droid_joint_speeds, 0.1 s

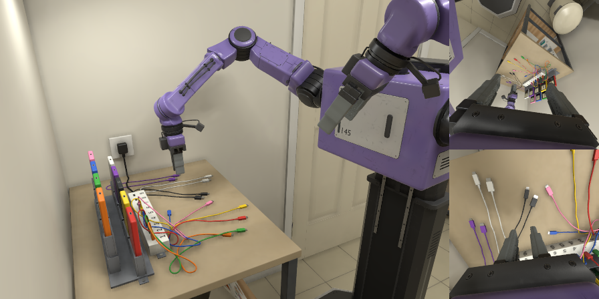R joints 142 49 9 95 -32 -69 36, 492 -416 885, -4 6 -100, 14 99 5, 27. L joints 153 61 68 129 -21 -81 18, 348 98 1158, 17 -48 -86, 94 34 0, 94. Torso joints 710. Base. Camera 835 520 1343, -45 -81 -37, -87 50 -3

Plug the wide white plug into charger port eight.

[-0.57, -0.12, -0.14, -0.55, 0.84, -1.05, -0.06, 0.71, 0.00, 0.01, 0.00, 0.01, 0.00, 0.00, 0.00, 0.00, 0.000, 0.000, 0.000, 0.00]
